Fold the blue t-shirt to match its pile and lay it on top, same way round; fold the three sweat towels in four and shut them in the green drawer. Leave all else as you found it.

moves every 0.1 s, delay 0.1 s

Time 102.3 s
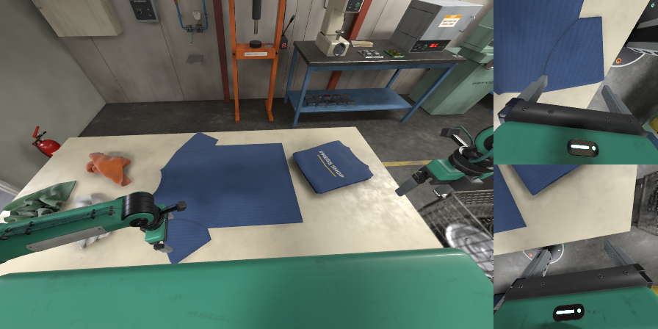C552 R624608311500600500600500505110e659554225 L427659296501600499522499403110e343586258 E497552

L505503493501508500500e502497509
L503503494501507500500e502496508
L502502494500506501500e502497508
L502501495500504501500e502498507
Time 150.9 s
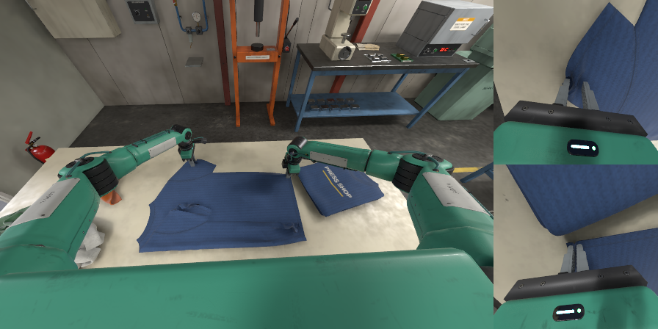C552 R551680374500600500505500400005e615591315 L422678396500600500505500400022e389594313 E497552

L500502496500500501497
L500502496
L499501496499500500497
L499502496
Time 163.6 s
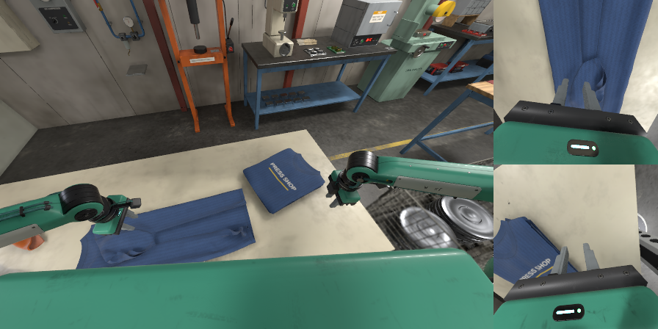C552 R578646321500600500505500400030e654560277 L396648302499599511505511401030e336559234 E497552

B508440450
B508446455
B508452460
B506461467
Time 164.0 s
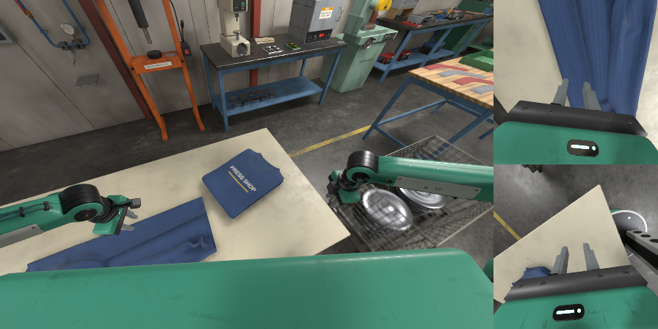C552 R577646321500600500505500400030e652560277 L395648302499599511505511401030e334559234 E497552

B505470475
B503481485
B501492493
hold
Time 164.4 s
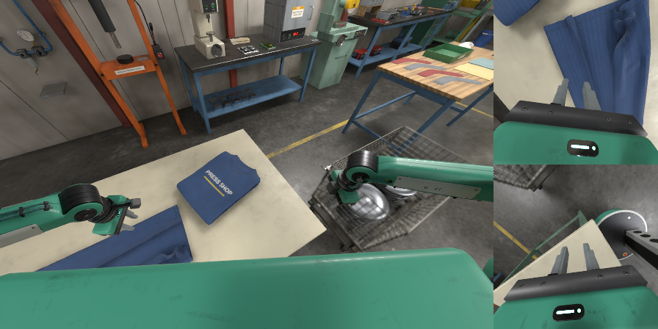C552 R577646321500600500505500400030e652560277 L395648302499599511505511401030e334559233 E497552

hold
hold
hold
hold
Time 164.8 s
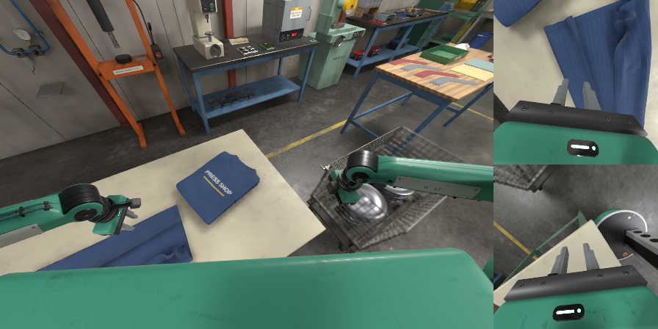C552 R578645322500600500505500400030e654560277 L396648302500599511505511401030e336559234 E497552

hold
hold
hold
hold
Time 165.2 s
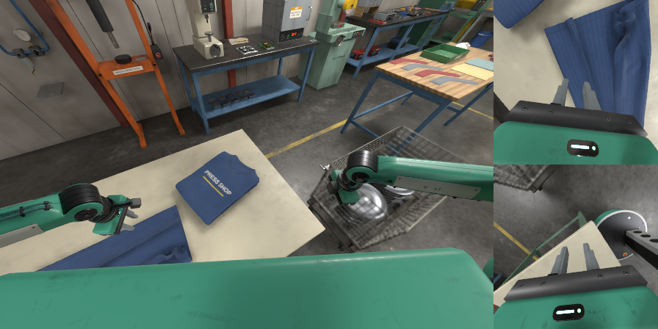C552 R577646322500600500505500400030e653560277 L396648302499599511505511401030e335559234 E497552

R497500499500501501500
R490500499499502504500
R482499498498504507500
R473499497496506509500
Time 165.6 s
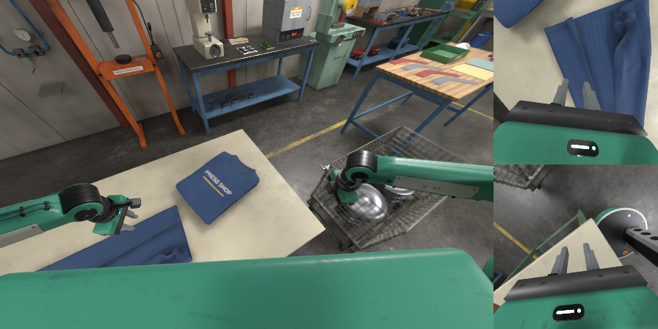C552 R575646322498600500504500400030e653560278 L396648302499599511505511401030e335559234 E497552

R465498497495508511500e493502517
R458496496493511514500e491502519
R452493495491513516500e489503521
R445490494489515518500e488503523
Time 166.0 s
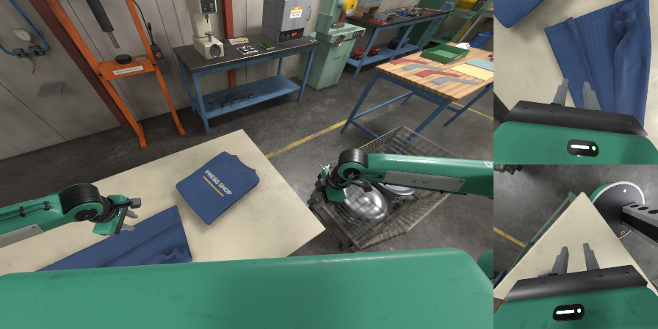C552 R561645320481598493492491401030e650562284 L396648302499599511505511401030e335559234 E497552

R439486494486517520500e486504525
R434481494483520520500e484506527
R430476495480522520500e480506530
R429470496476524521500e478508529
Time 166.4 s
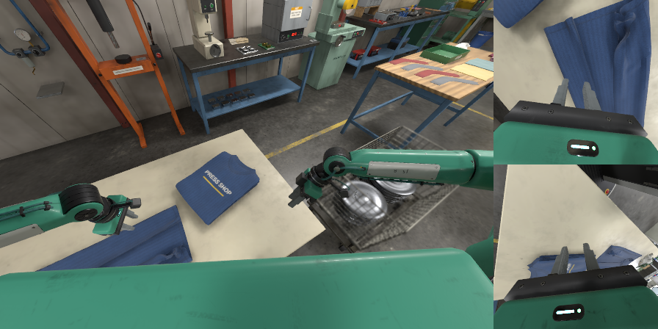C552 R534639318451586482472466410030e643563296 L396648302499599511505511401030e335559234 E497552

R428466499472526521500e474509530
R428462502468527520500e471510531
R429459506464528518500e469510531
R432460510460529516500e467514529
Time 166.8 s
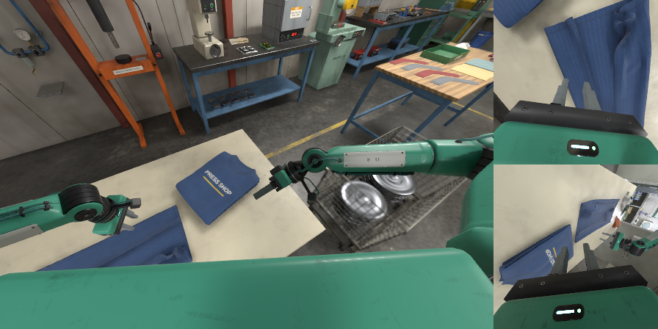C552 R502625318421557477460424448030e632566309 L396648302499599511505511401030e336559234 E497552

R435461515457530515500e464514528
R439465518454530513500e461516526
R443472521451529511500
R447481522450529509500
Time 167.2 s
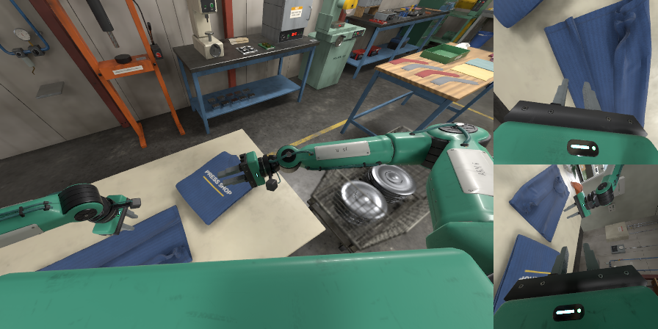C552 R473609324404527489471407523030e616571322 L396648302499599511505511401030e336559234 E497552

R452491521450528506500e455513521
R457501518450528504500
R462512514451529501500
R468523510456529497500
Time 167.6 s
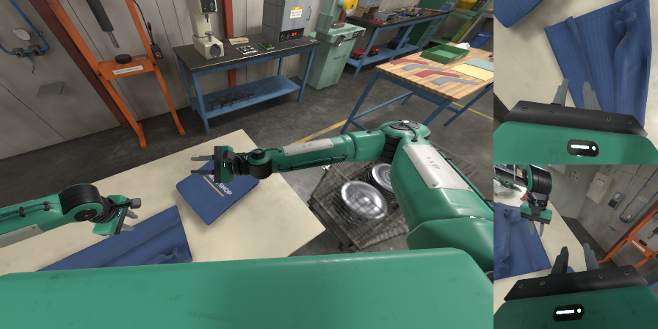C552 R451605333403520514503451587030e596577331 L396648302499599511505511401030e336559234 E497552

R474532504461527492500
R481538495465525488500e453513506
R488539486469523485500e455516502
R494538477472521483500e457514500
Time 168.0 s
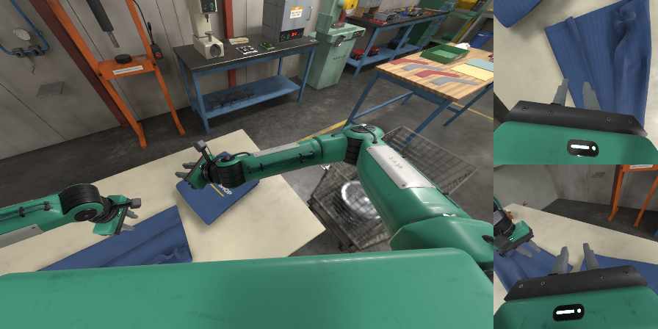C552 R439618335417545533540506592030e576583335 L396648302499599511505511401030e336559234 E497552

R499535469475519482500
R503531463477516481500
R507526460480513480500
R510520459482510480500
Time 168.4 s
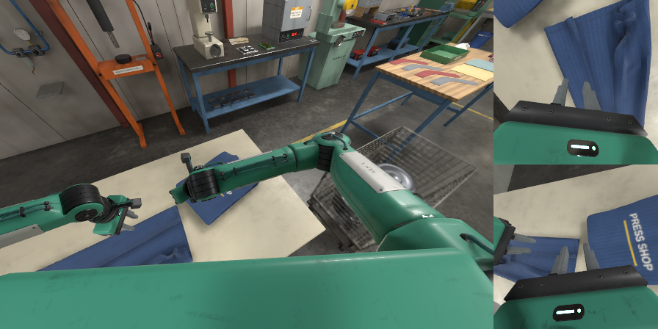C552 R438635323444578529568523569030e557589334 L396648302499599511505511401030e336559234 E497552

R512514459484508480500
R512508461487507481500
R512503464489505483500e473508492
R512500467491503485500
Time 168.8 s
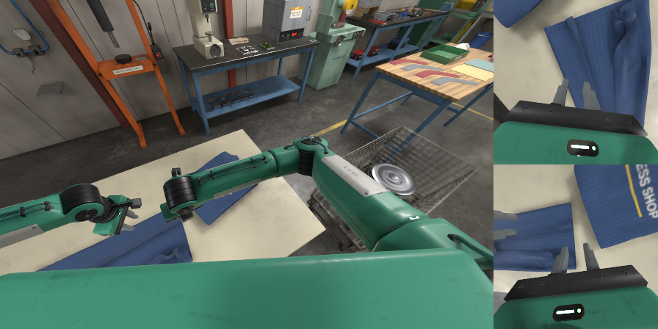C552 R442642305474595514583515554030e543591332 L396649302499599511505511401030e336559234 E497552

R512499471492502487500
R510498478494501489500
R508497483496501492500
R506497488497500494500
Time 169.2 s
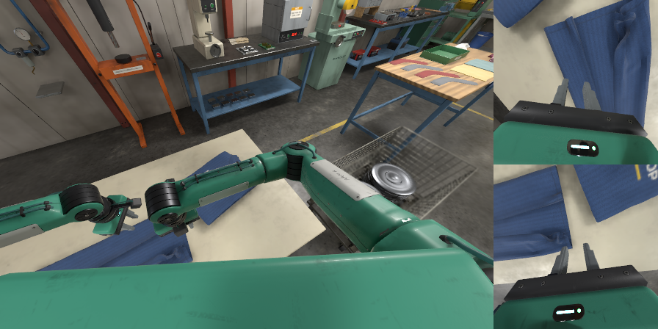C552 R447641293494600503587504550030e535594329 L396648302499599511505511401030e336559234 E497552

R504498492
R502499497500500499500
R502499499
hold
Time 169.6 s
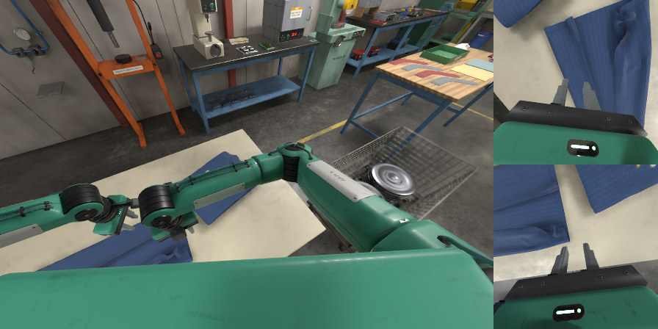C552 R449641290500600500587500550030e533594328 L396648302499599511505511401030e336559234 E497552

R501499499
hold
R501504499e499507499 L501503499e500505501
R501512499e500515499 L501511499e500513501
R501519499e500520499 L501519499e500520501
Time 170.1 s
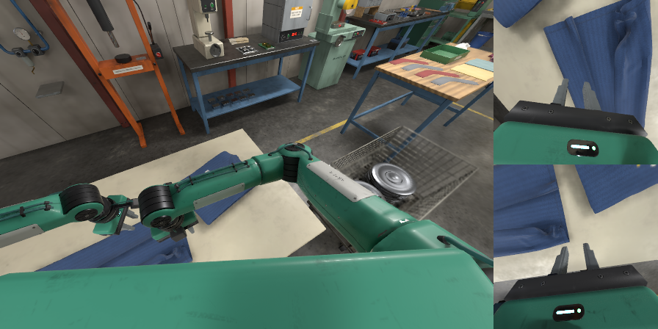C552 R449641290500600500587500550030e533593328 L396648302499599511505511401030e336559234 E497552

R501522499e500521499 L501523499e500522502
R501522499e500521499 L501523499e500521502
R501519499e499519500 L501518499e500519501
R501512499e499516501 L501511500e500517498
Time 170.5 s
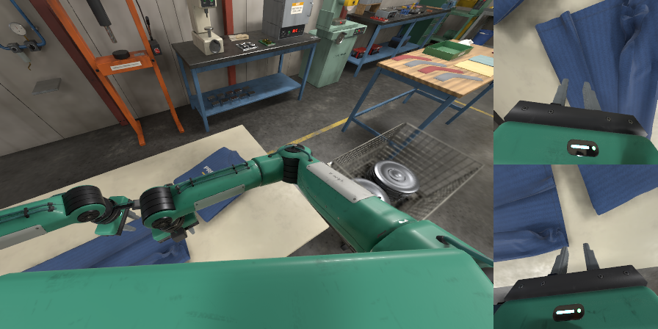C552 R449642290500600500587500550030e533594328 L396650302499599511505511401030e336559235 E497552

hold
L501499498
hold
hold
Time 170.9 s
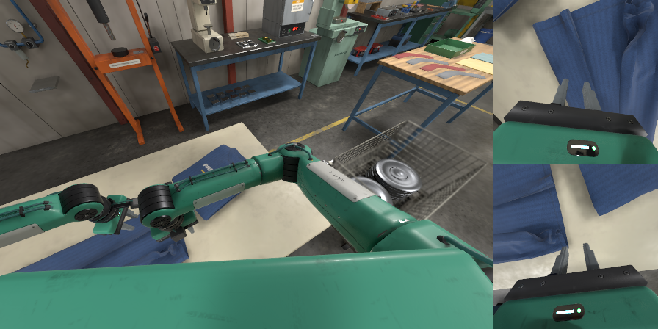C552 R449640290500600500587500550030e533594328 L396648302499599511505511401030e336560234 E497552

hold
R500501498500500500522 L503500503500493500522
R499503496 L505501506499485499500
R498504496 L505501507499482499500
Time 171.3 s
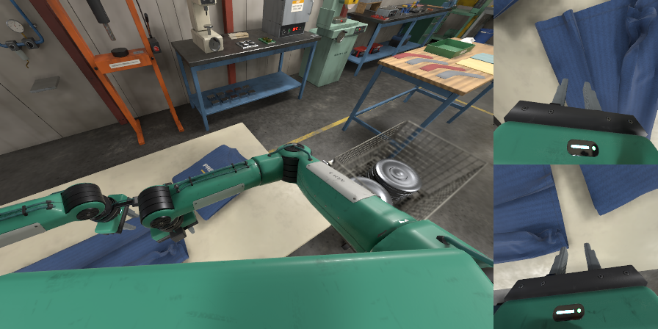C552 R448641289500600500587500550045e533594328 L397649303499599510513510401042e336560235 E497552

R498504496 L505501507499482499500
R499504495 L506501507499482499500
R499504495 L506500506499483499500
R499504496 L505500506499483499500
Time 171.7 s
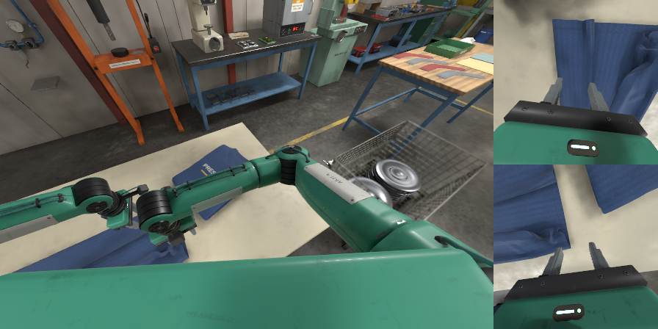C552 R447643288500600500587500550052e531596327 L399649306498600508540508409052e337564240 E497552

R499504496 L505500507500483499500
R498504495 L506501507499483500500
R498504495 L506501507499482500500
R498503496 L506501507499482499500
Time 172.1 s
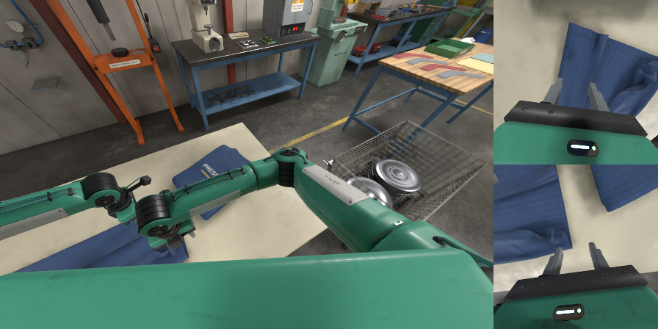C552 R446645286500600500587500550052e530597326 L401650310497600506562506422052e338567245 E497552

R498503496 L505500506499483499500e502503511
R499504495499500500500 L506500506499483499500
R499504495 L506500507500483499500
R499504496 L506501507500483499500
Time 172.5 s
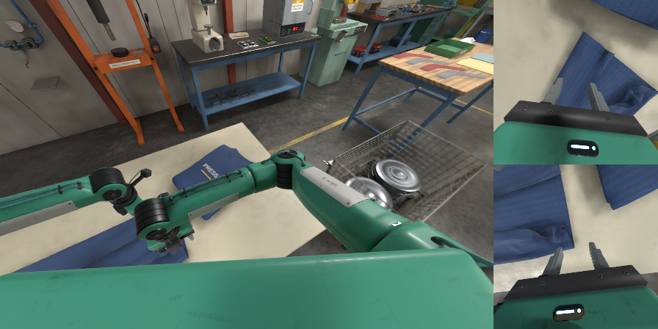C552 R445647284500600499587500550052e529598325 L403650313498600504581504442052e339569250 E497552

R498504496 L505501507499483499500
R498503495 L505500507499483499500
R499503495 L506500507499482499500
R499504495 L506501507499482499500
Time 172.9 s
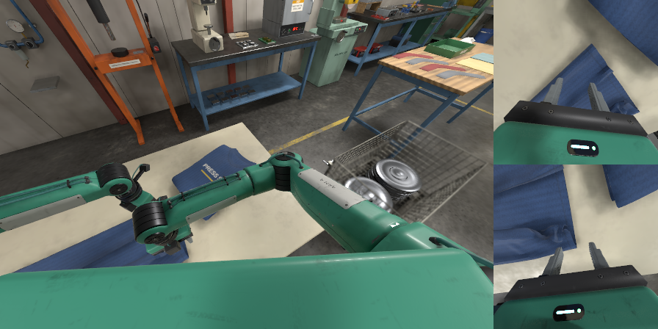C552 R444649283500600499587500550052e527599324 L405651317498600502594502465052e340572254 E497552

R499504496 L506501506499483499500
R498504496 L506500506499483499500
R498504495 L505501507499483500500
R498505495 L506504506500483500500
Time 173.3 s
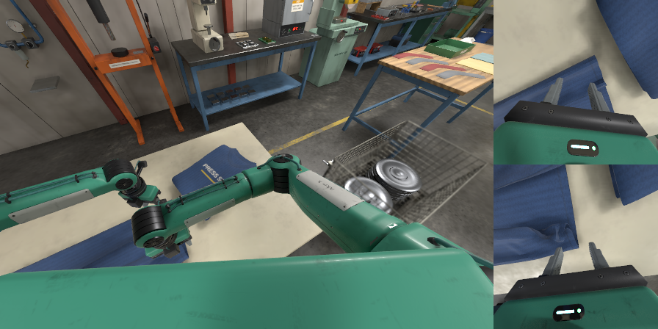C552 R443651281500600499587500550052e526600323 L407652320500600500600500492052e341574258 E497552

R497506495 L506506505500482500500e503505508
R496508494 L505508504500482500500e503504508
R496509494 L505510504500483500500
R497509494 L505511504500483500500
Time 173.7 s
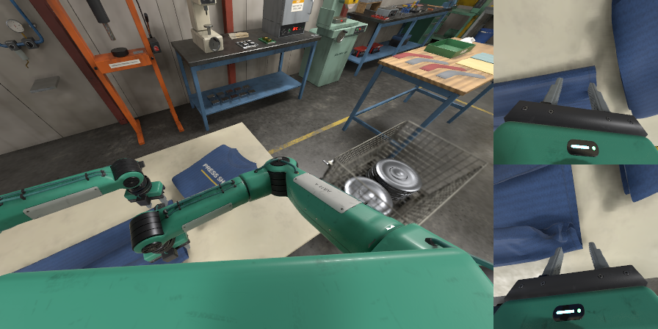C552 R441655279500600499587500550052e524602321 L409655322500600500598500519052e343577261 E497552

R496509494 L505510504500483500500
R496508494 L505510504501483500500
R497508494 L505510503501484500500
R498505496 L504506501500490500500
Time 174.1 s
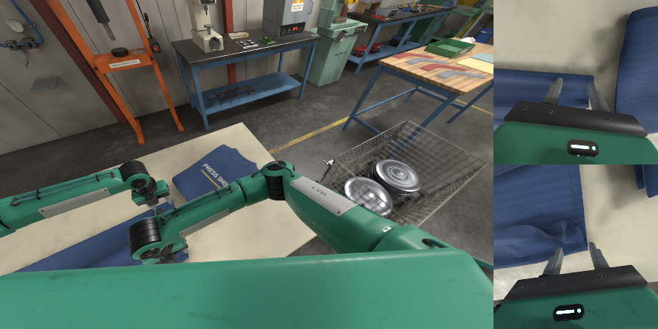C552 R439659277500600499587500550052e522604319 L411660325500600500590500544052e344581264 E497552

hold
hold
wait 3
R502499500 L501498500
hold
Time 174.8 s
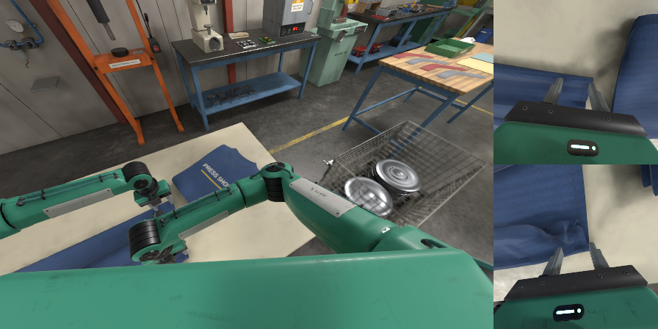C552 R438660276500600499587500550052e522605318 L411661325500600500587500549052e345582265 E497552

hold
hold
R500502499 L501501499
R500504499 L501502500
R500505499 L501503500
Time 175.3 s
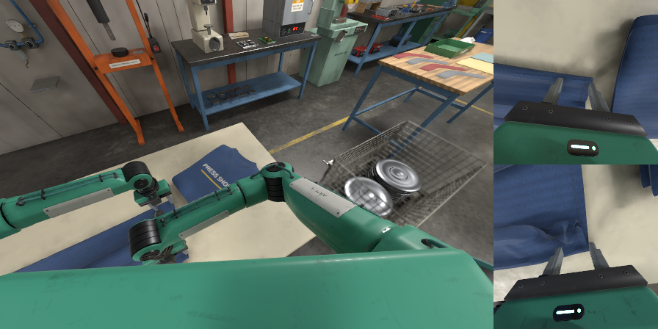C552 R439660276500600499587500550052e522605318 L411662325500600500587500549052e345582265 E497552

R500505499 L500503500
R500505499 L500503500
R500506499e499499500 L501503499
R501506499 L501503499
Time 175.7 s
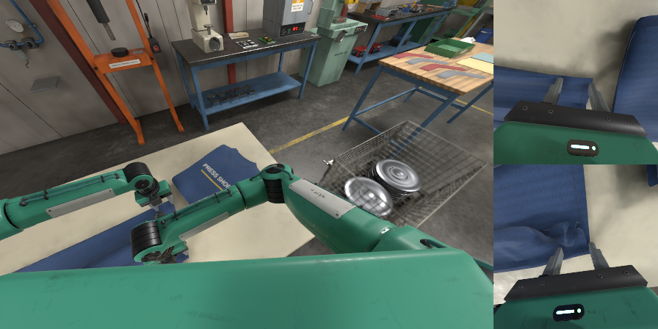C552 R438663276500600499587500550052e522606317 L411663326500600500587500549052e345583265 E497552

R501505499 L500503500
R500505499 L500504500
R500505499 L501504500
hold
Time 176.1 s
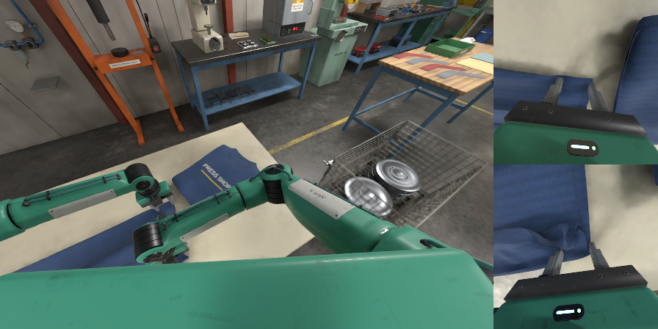C552 R438666276500600499587500550052e521606317 L411665326500600500587500549052e346583265 E497552

L500503500
hold
hold
R500502499500500500497 L500502499500500500497
L500501499
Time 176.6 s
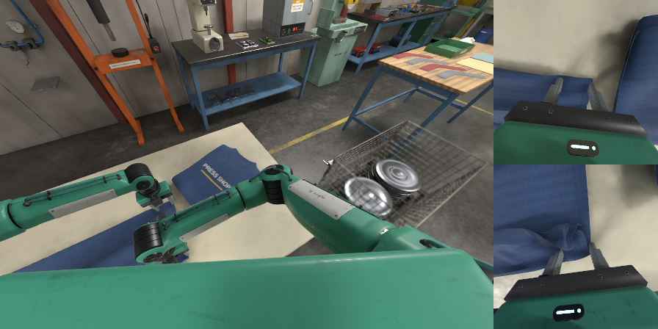C552 R438666277500600499587500550052e521606317 L411665326500600500587500549052e345584266 E497552

R500501499500500500497 L499501499500500500497
R499501498
R499502498500500500497 L499501498500500501497
L498501498
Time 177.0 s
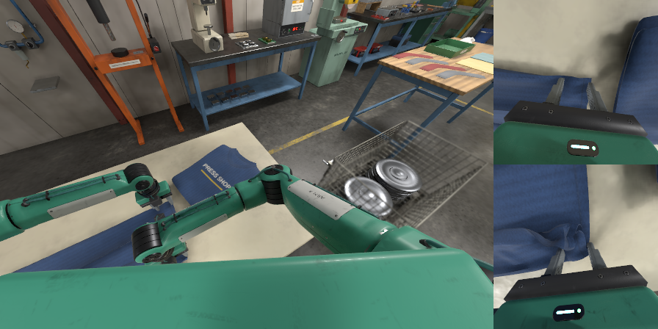C552 R437666276500600499587500550046e521606317 L411665326500600500587500549046e345583265 E497552

R500501499500500501497 L498501498500500500497
R499501498
R499502498500500500497 L499501498500500500497
hold
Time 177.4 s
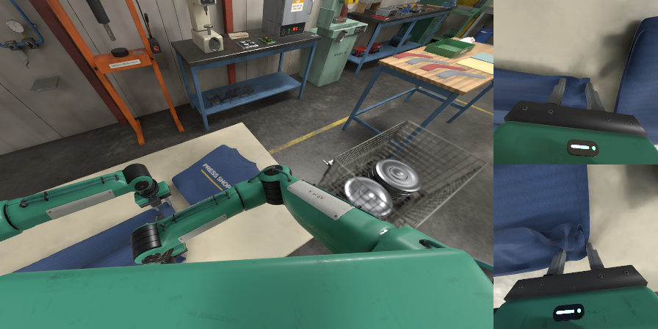C552 R437666276500600499587501550041e520606317 L410665326500600500587500549040e345583265 E497552

R500501498500500500497 L499501498500500501497
R499501498 L498501498
R499502499500500500497 L498501498500500500497
hold
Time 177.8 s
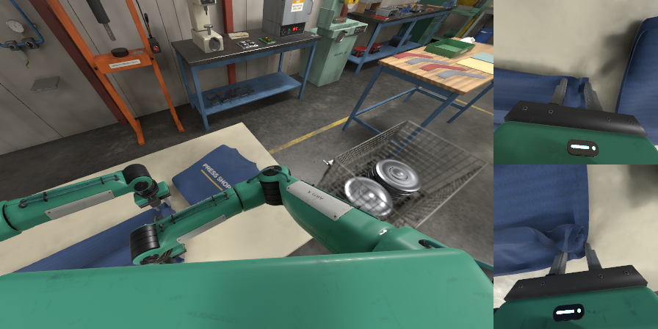C552 R436666275500600499587500550035e520606316 L409665325500600500587500549035e345583264 E497552

R500501498500501500497 L499502498500500500497
R499502498 L499502498
R499502498500500500497 L499501498500500500497
L498501498
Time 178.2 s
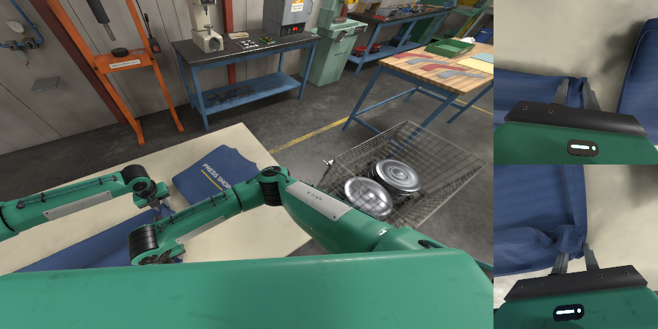C552 R435666275500600499587500549030e519606316 L409665325500600500587500549029e344582263 E497552

R500502499500500500497 L498502498500500501497
R499501499
R499502498500500500497 L499501498500500500497
hold
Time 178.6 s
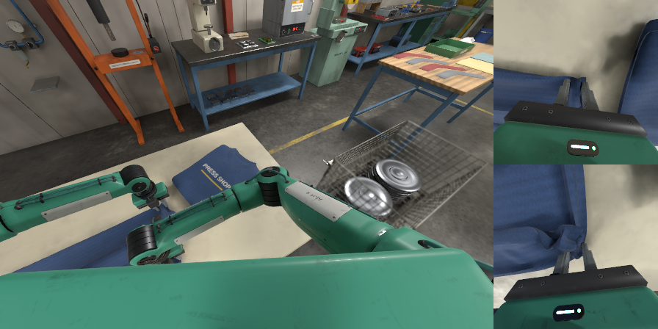C552 R435666275500600499587500549024e518606315 L408665325500600500587500549024e344582263 E497552

R500501499500500501497 L499502498500500500497
R500501499 L499501498
R500502499500500500497 L499501498499500501497
L498502498
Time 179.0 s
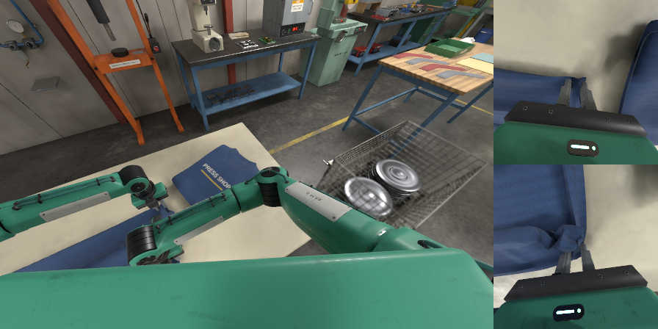C552 R434666274500600499587501550020e518607315 L408665324500600501587499549019e344582262 E497552

R501502499500500500497 L498502498500500500497
hold
L499501498500500500497
hold
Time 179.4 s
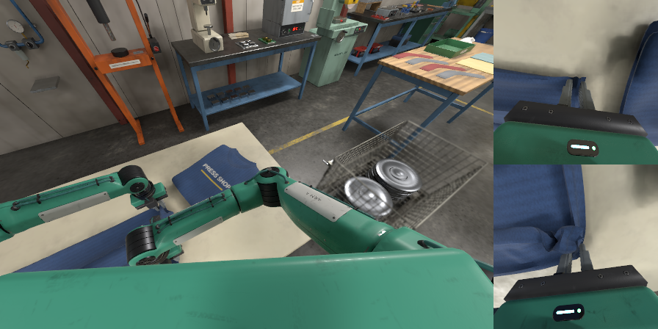C552 R434666274500600499587500550016e518607315 L407665324500600500587500549015e344581262 E497552

L500502498500500501497
hold
R501502499501500500497
R501502499501500500496
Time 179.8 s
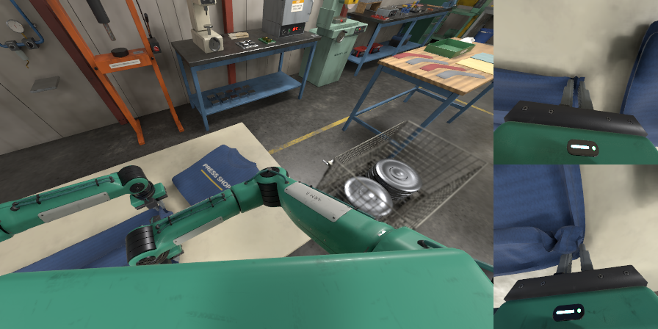C552 R434666274500600499587500550016e518607315 L407665324500600500587500549011e344581262 E497552

R501502499500500500500
hold
hold
R501502500500500500496 L500501499500500500497
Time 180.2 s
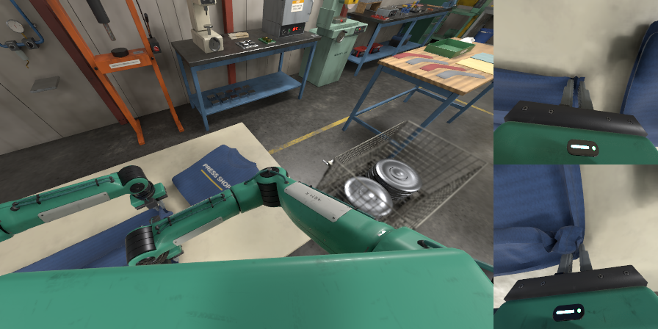C552 R434666274500600500587500550014e518606315 L407665324500600500587500549011e344581262 E497552

R501502500500500500504
R502502500500500500504 L500501498499500500497
R502502500500500500504
R501502499500500500504
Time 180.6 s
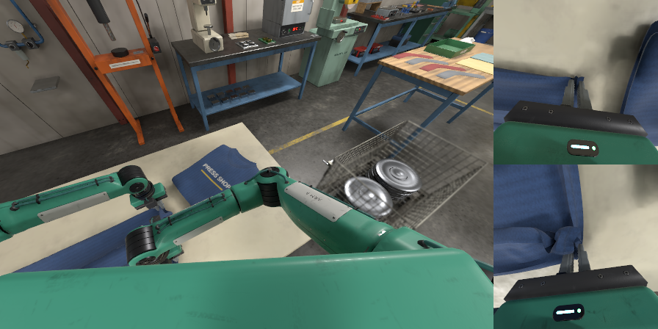C552 R434666274500600499587500550009e518606315 L407665324500600500587500549007e344581262 E497552

hold
hold
R502502500500500500504
hold
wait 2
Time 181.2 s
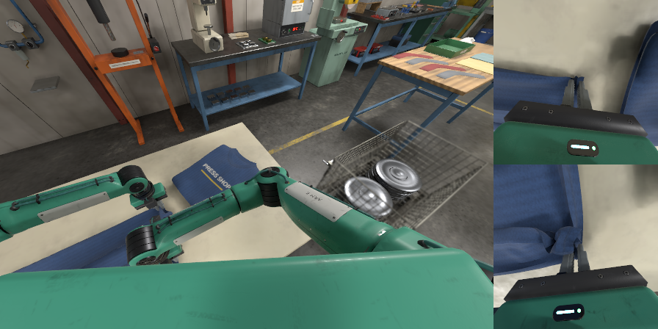C552 R434666274500600499587501550008e518607315 L407665324500600500587500549007e344581262 E497552

R505491503 L504491502
R509480506 L508481505
R510474506 L510476508
R510473507 L510475507
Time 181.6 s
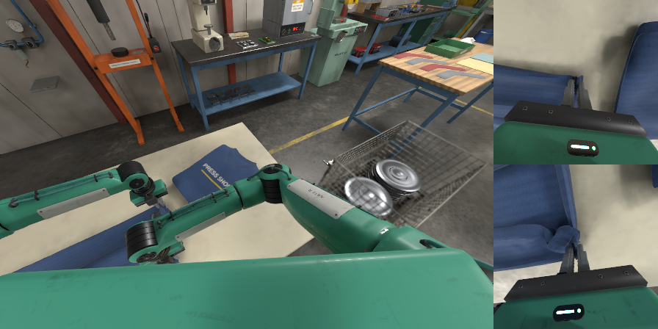C552 R437660276500600499587501550008e520605317 L409660325500600500587500549007e344581263 E497552

R511475509500499500500 L509476508500499500500e502494510
R512478512500498500500 L508478510501498500500
R513479515501497499500e511485513 L508479512500497500500
R513479515500497499500e511485513 L507479511500496500500
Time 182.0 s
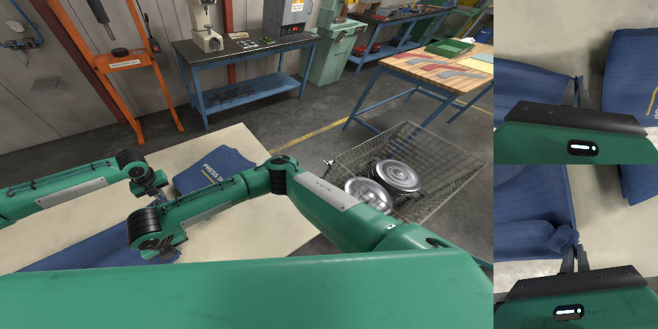C552 R441650281500600499586501552008e524601322 L412650330500600500586500551007e345579267 E497552

R513480515500497500500 L507479511500496500500
R513480514500496500500 L508479511500497500500
R513479514500496500500 L508479511500497500500
R512480513500497500500 L507481511500497501500
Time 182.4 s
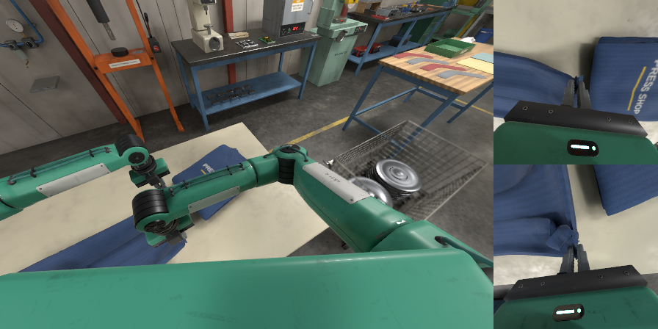C552 R446641288500600499583500556008e530595327 L415640335500600500583500556007e347578271 E497552

R508488508 L505488506
hold
hold
hold
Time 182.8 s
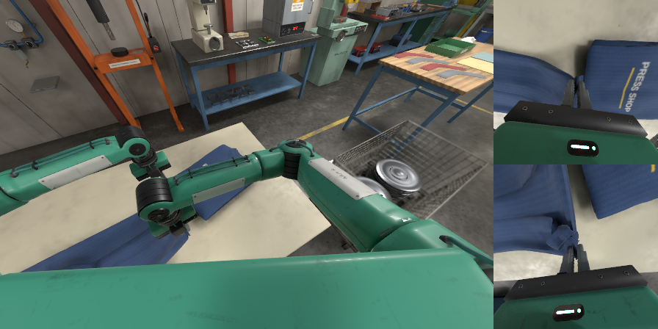C552 R449636291500600499582500558008e533592329 L416636337500600500582501558007e348578275 E497552

hold
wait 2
R502500499
L501500499
hold
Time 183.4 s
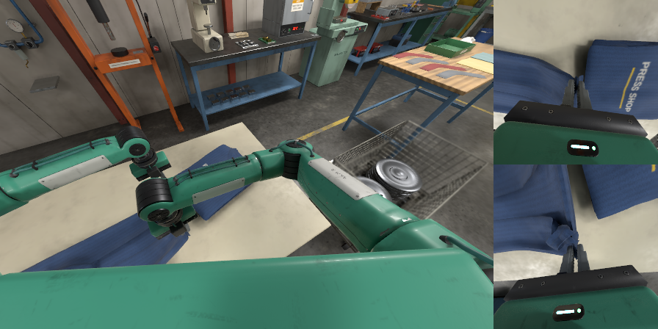C552 R449637291500600499582500558008e533592329 L416637337500600500582500558007e348578275 E497552

hold
hold
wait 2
R503488506500498501500 L500487503500498501500
R505476512499497502500 L498476506499497501500
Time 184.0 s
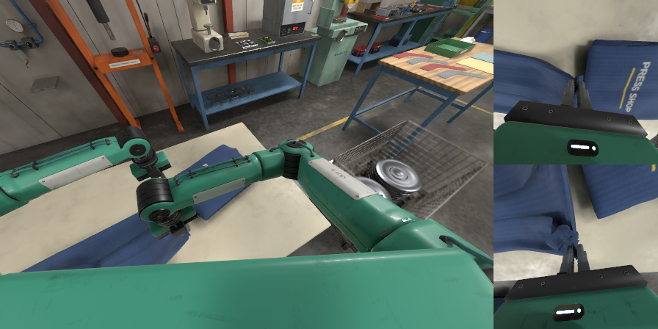C552 R449635292500600499581501559008e534591330 L416635338499600500581501559007e348577275 E497552

R506472515498497502500 L498472507498498502500
R506473515498498502500 L498472508498498503500
R506473514498498502500 L497473508498497502500e504490511
R506473514498497502500 L496473507498497502500e503488510
